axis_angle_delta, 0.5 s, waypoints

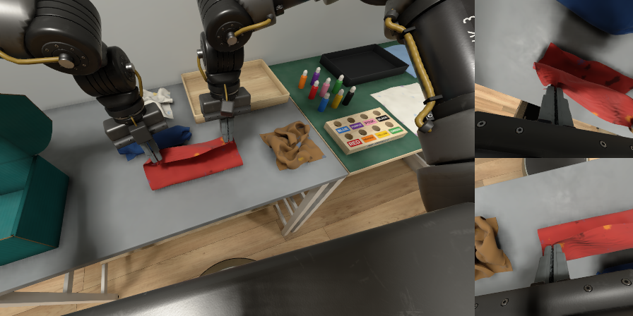R 466 -76 114, -18 3 -98, -10 99 5, 2. L 445 111 116, -17 -7 -98, 32 -95 1, 2. Base. Head -14 55. Camera 120 -17 515, 56 -14 -82, -24 -97 0

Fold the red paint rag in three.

right position: 4.5 0.5 -1.6; rotation: -0.07 0.99 -0.08 3.4; gripper: 0.4
left position: 4.5 0.6 -1.6; rotation: -0.08 1.00 -0.02 3.9; gripper: 0.4
base: 0.0 0.0 0.0
